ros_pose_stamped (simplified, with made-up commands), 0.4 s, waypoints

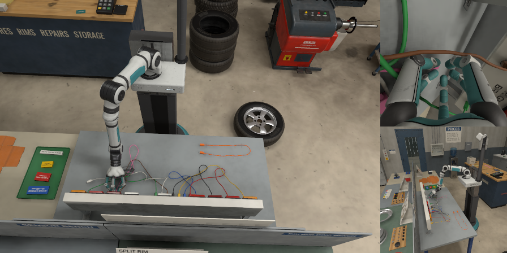R 699 -164 887, 81 3 -59, 49 -58 65, 28, tips 0 -25 144, 19 -7 143, 12 16 144, -12 17 143, -18 -7 143. Base. Camera 1194 247 2393, -55 1 -84, -4 100 4
pose: {position: {x: 0.6988, y: -0.1642, z: 0.8873}, orientation: {x: 0.790, y: 0.414, z: 0.407, w: 0.197}}
gripper: {position: 0.0276}
thumb: {thumb_x: 0.0000, thumb_y: -0.0246, thumb_z: 0.1444}
index: {index_x: 0.0186, index_y: -0.0069, index_z: 0.1430}
middle: {middle_x: 0.0121, middle_y: 0.0163, middle_z: 0.1436}
ring: {ring_x: -0.0119, ring_y: 0.0167, ring_z: 0.1434}
little: {little_x: -0.0182, little_y: -0.0069, little_z: 0.1429}
base: {forward: 0.0000, left: 0.0000, turn_left: 0.000}

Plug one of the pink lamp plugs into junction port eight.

pose: {position: {x: 0.6992, y: -0.1643, z: 0.8797}, orientation: {x: 0.790, y: 0.414, z: 0.407, w: 0.198}}
gripper: {position: 0.0238}
thumb: {thumb_x: 0.0000, thumb_y: -0.0213, thumb_z: 0.1462}
index: {index_x: 0.0162, index_y: -0.0058, index_z: 0.1463}
middle: {middle_x: 0.0100, middle_y: 0.0138, middle_z: 0.1463}
ring: {ring_x: -0.0099, ring_y: 0.0145, ring_z: 0.1462}
little: {little_x: -0.0168, little_y: -0.0057, little_z: 0.1463}
base: {forward: -0.0001, left: -0.0004, turn_left: 0.000}
